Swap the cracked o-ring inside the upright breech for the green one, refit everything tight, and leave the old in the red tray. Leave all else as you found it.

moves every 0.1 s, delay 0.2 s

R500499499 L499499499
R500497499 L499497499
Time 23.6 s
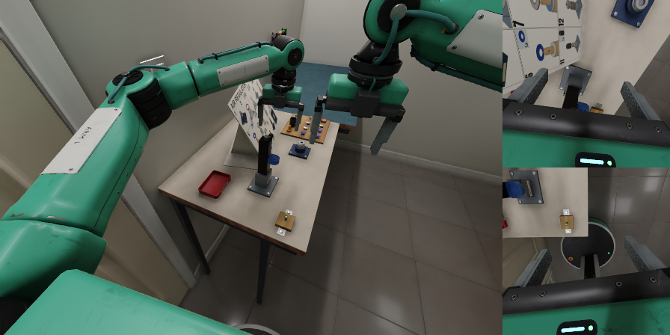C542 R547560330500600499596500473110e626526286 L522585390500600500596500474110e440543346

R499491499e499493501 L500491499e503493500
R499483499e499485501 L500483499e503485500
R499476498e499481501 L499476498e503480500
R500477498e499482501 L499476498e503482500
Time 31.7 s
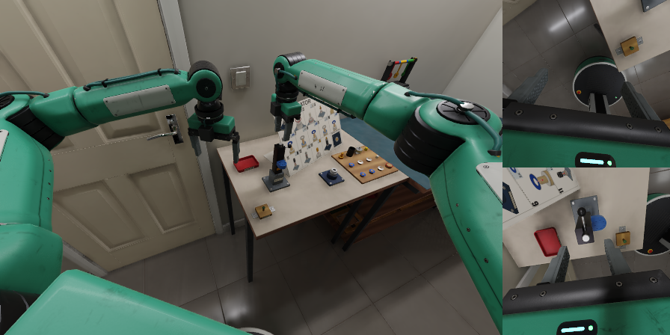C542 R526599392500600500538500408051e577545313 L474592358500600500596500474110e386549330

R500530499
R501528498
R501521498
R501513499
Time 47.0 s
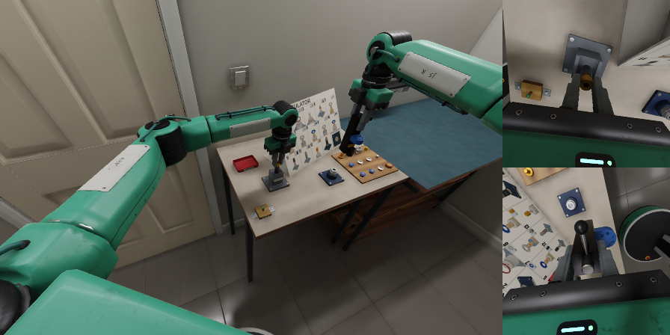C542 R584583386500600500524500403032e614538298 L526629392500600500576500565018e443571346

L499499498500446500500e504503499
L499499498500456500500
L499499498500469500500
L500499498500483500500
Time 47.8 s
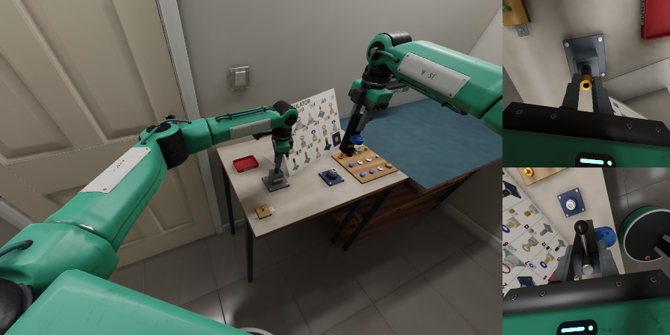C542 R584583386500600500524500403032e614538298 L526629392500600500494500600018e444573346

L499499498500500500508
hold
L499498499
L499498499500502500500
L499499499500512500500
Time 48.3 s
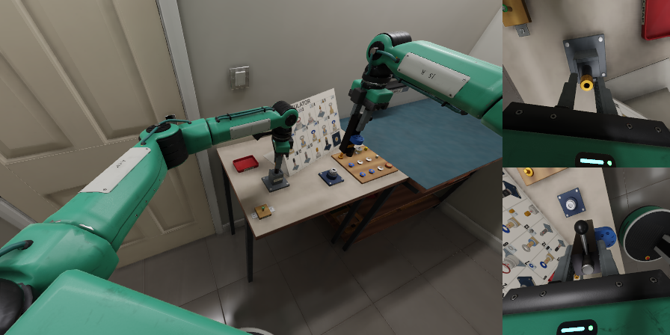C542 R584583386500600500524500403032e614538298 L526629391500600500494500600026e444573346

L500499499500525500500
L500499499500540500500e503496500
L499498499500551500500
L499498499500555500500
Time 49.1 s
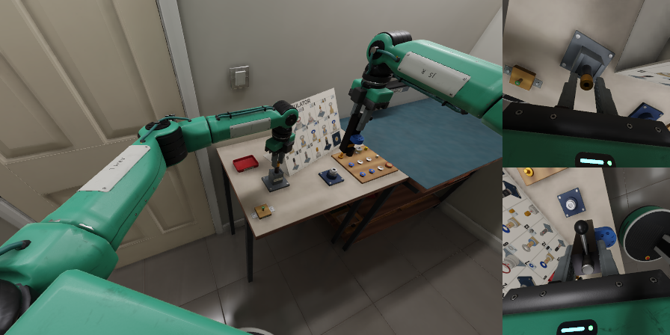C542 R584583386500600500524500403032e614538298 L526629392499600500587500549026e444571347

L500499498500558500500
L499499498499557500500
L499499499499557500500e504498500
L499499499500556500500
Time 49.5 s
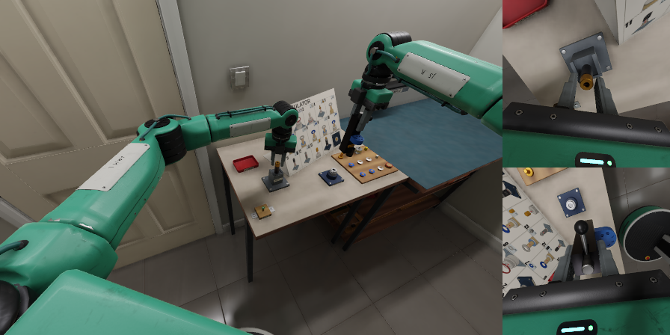C542 R584583386500600500524500403032e614538298 L526629392500600500597501475026e443570347

L500498499500558500500
L499499499500557500500e503498500
L499499499500557500500
L499498498500557500500
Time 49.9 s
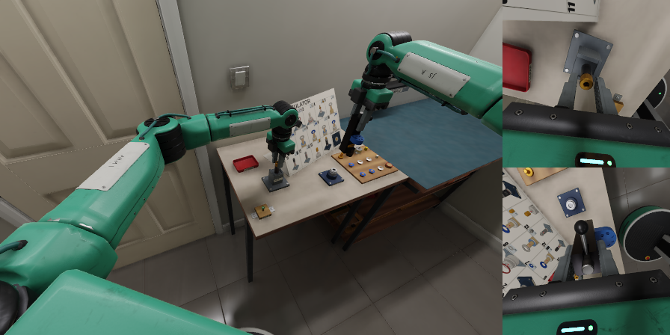C542 R584583386500600500524500403032e614538298 L526629392500600500533500406026e443568347

L500498498500558500500
L499499499500558500500e504499500
L499499499499557500500
L499498499500557500500
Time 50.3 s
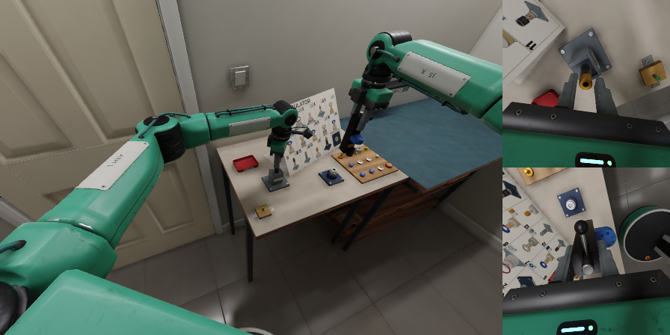C542 R584583386500600500524500403032e614538298 L526628392500600500459500409026e443568347

L500499498500558500500e504498500
L500499499500558500500
L500499499500556500500
L499499498500556500500e504500500
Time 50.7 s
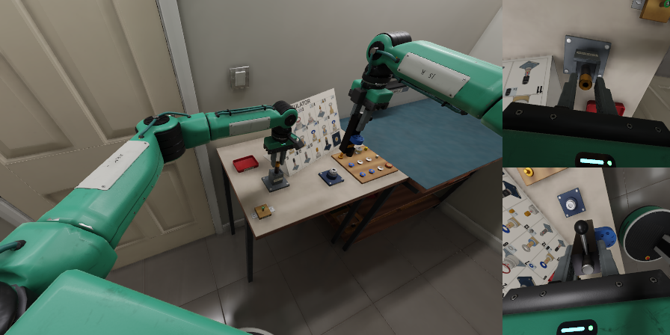C542 R584583386500600500524500403032e614538298 L526628392500600500401500484026e443567347

L499499498500556500500
L499499499500545500500
L499499499500532500484
L499499499500517500500
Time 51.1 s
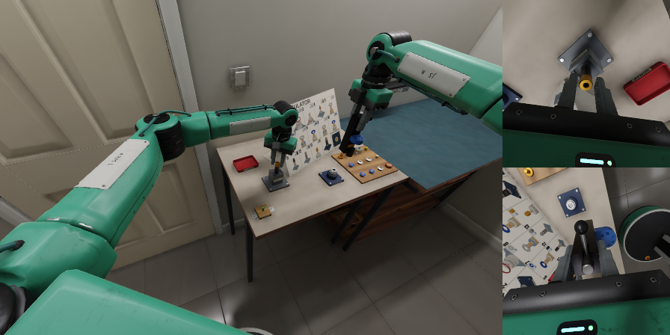C542 R584583386500600500524500403032e614538298 L526629392500600500417500555026e443567347

L499499499500506500500
hold
L499499499500498500500
L499499499500488500500e504498500
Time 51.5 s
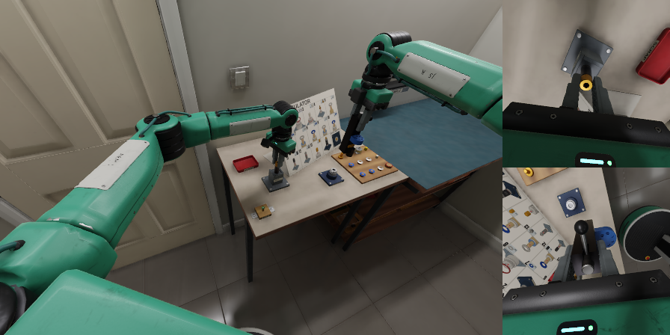C542 R584583386500600500524500403032e614538298 L526629392500600500438500578018e443567347

L499499499500475500500
L499499499500460500500
L499499499500448500500
L499499499501444499500e502500500
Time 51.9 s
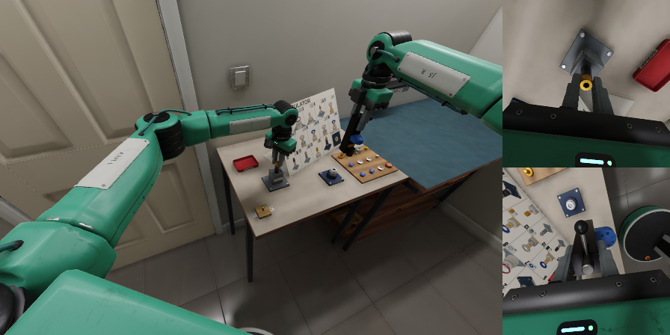C542 R584583387500600500524500403032e614538298 L526628392500600500424500565018e443566347

L499499499501443500500
L499499499500442500500
L499499499500443500500
L499499499501443500500e504501500
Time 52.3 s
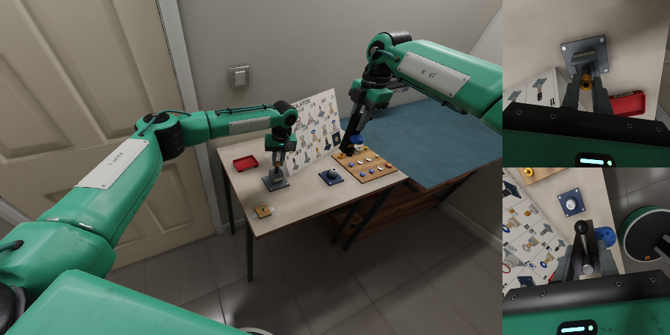C542 R584583387500600500524500403032e614538298 L526629392500600500401500488018e443567347

L498499499501443500500
L498499499500443500500
L498499499500442500500e505503500
L498499499500442500500
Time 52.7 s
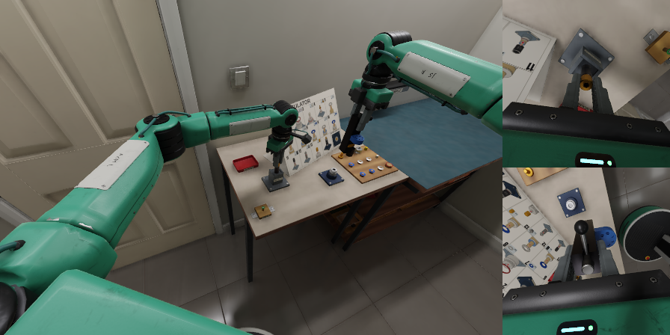C542 R584583386500600500524500403032e614538298 L526628392500600500454500411018e443568347

L498499498500443500500
L498499498501443500500e503501500
L498499498500443500500
L498499498500443500500
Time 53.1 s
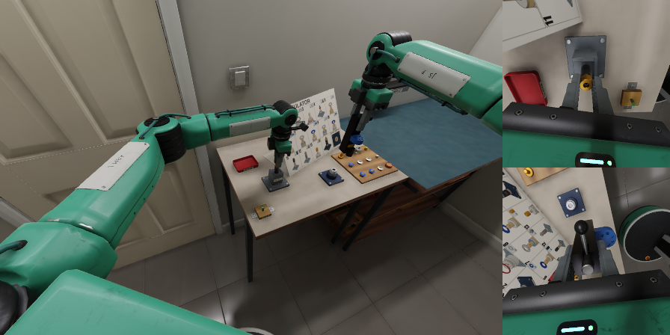C542 R584583386500600500524500403032e614538298 L526629392500600500529500404018e443569347

L498499498500443501500e504503499
L498499498500442500500
L498499498500443500500
L498499498500443500500e505502500
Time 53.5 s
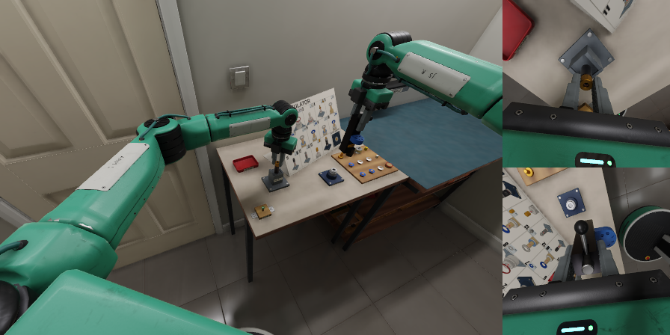C542 R584583386500600500523500403032e614538298 L526628392500600500592500461018e443569347

L499499498500443500500
L499499498500443500500
L499499498500444500500e506504500
L499499498500443500500
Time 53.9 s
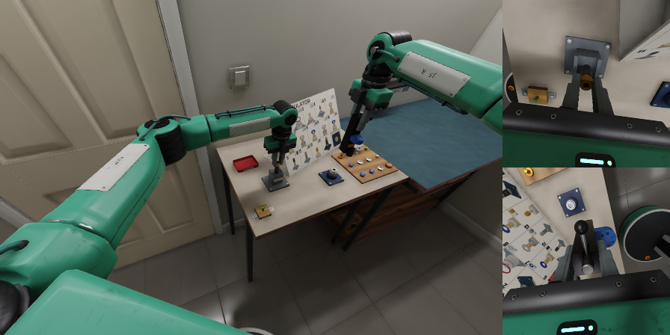C542 R584583386500600500524500403032e614538298 L526628392500600500589500546018e443570347

L499499498500444500500
L499499498500455500500e505503500
L499499498500468500500
L499499498500483500500
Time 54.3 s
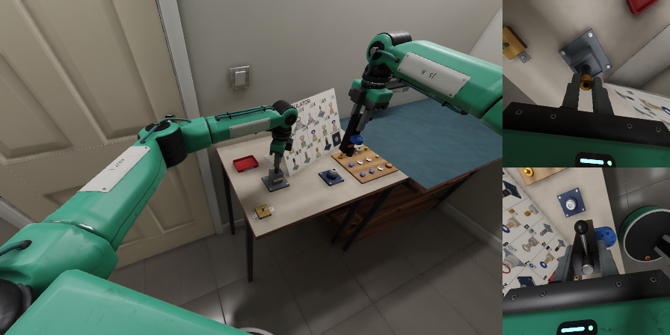C542 R584583386500600500524500403032e614538298 L526628392500600500516500599018e443572346

L499499498500494501500
hold
hold
L499499498500500500510
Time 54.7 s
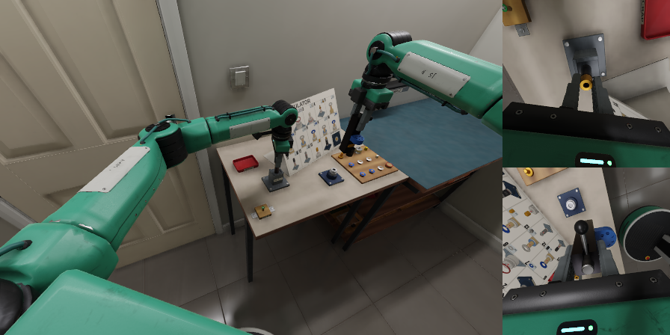C542 R584583386500600500524500403032e614538298 L526628392500600500493500600018e443572346

L499499498500500500508
hold
hold
L500499499500502500500
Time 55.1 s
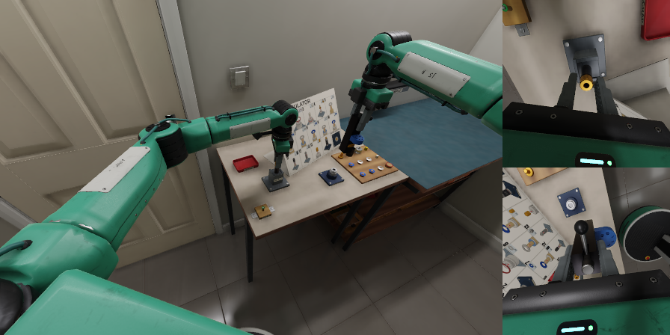C542 R584583386500600500524500403032e614538298 L526628391500600500493500600026e443573346

L500499499500513500500
L499498499500525500500
L499498499500540500500e503497500
L499499499500551500500
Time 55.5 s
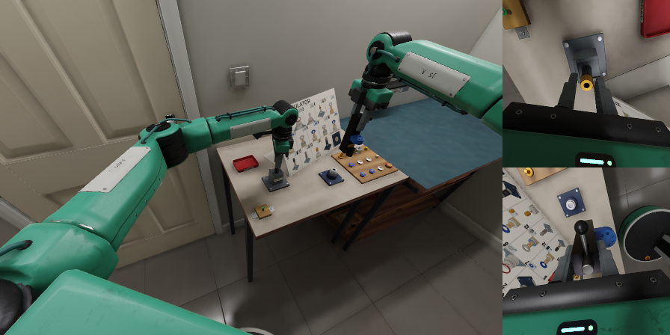C542 R584583386500600500524500403032e614538298 L526629392500600500507500600026e444572346

L499499499500556500500
L499499499500557500500e502497500
L500498499499557500500
L500498499499557500500
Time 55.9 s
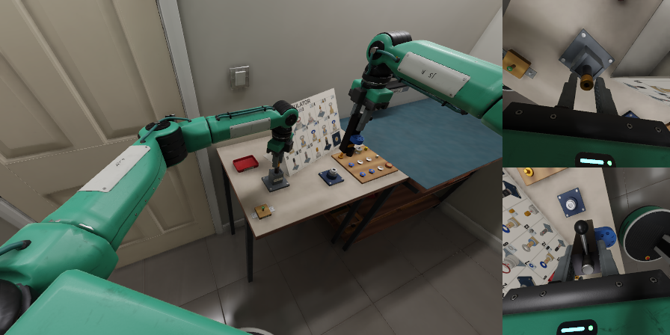C542 R584583386500600500524500403032e614538298 L525629392499600500575500567026e443571347

L499499498500558500500e502498500
L499499498500557500500
L499498499500558500500
L500499499499557500500e503498499
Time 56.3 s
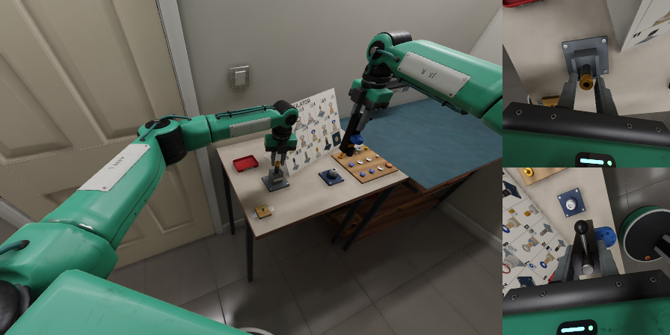C542 R584583386500600500524500403032e614538298 L525628392500600500599500486026e443570347

L499499499499557500500
L500499499500557500500
L499499498500557500500e503498500
L499499498500557500500
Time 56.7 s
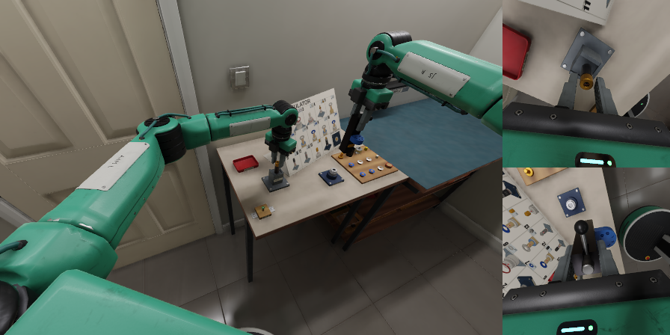C542 R584583386500600500524500403032e614538298 L526629392500600500552500415026e443569347

L499498499500557500500
L500499499500557500500e505499500
L499499499500557500500
L499498499500557500500
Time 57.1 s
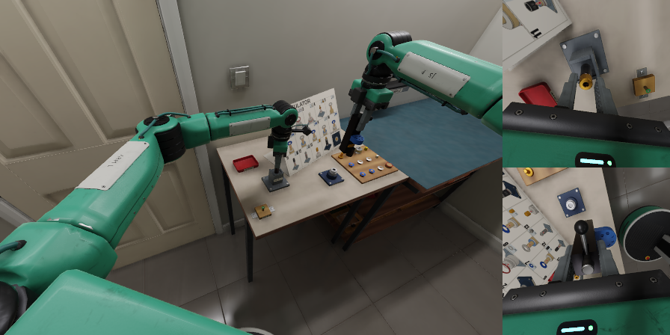C542 R584583386500600500524500403032e614538298 L526628392500600500480500402026e443568347

L499499498500557500500e503498500
L500499498500557500500
L499499499500558500500
L500499499500557500500
